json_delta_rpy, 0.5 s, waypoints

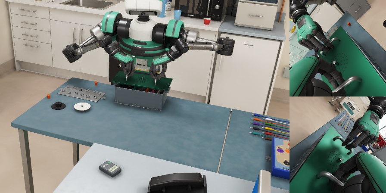R 383 33 995, 14 21 -97, -6 98 20, 0, tips 15 43 123, 24 51 125, 6 51 123, -10 43 56, -22 42 51. L 374 193 1008, 16 -4 -99, -6 100 -5, 5, tips 16 -38 123, 24 -58 125, 7 -58 124, -10 -43 55, -22 -42 51. Base. Camera 2049 599 1750, -86 -24 -45, -30 95 6

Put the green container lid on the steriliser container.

{"right": {"position": {"x": -0.4, "y": -0.4, "z": -9.7}, "rotation": {"roll": 0.0, "pitch": 0.0, "yaw": 0.1}, "thumb": {"thumb_x": 2.0, "thumb_y": 12.0, "thumb_z": -4.0}, "index": {"index_x": -4.0, "index_y": -11.0, "index_z": -5.0}, "middle": {"middle_x": -0.7, "middle_y": -3.4, "middle_z": -2.2}, "ring": {"ring_x": -0.4, "ring_y": -0.5, "ring_z": -0.3}, "little": {"little_x": 0.4, "little_y": 0.0, "little_z": -0.1}}, "left": {"position": {"x": 0.6, "y": -0.1, "z": -10.8}, "grip": 0.00, "thumb": {"thumb_x": 1.6, "thumb_y": -14.7, "thumb_z": -5.9}, "index": {"index_x": -1.1, "index_y": 6.1, "index_z": -2.1}, "middle": {"middle_x": -1.0, "middle_y": 7.0, "middle_z": -3.3}, "ring": {"ring_x": -0.1, "ring_y": -0.2, "ring_z": -0.4}, "little": {"little_x": 0.3, "little_y": -0.1, "little_z": 0.1}}, "base": {"forward": 0.1, "left": 0.0, "turn_left": 0.0}}
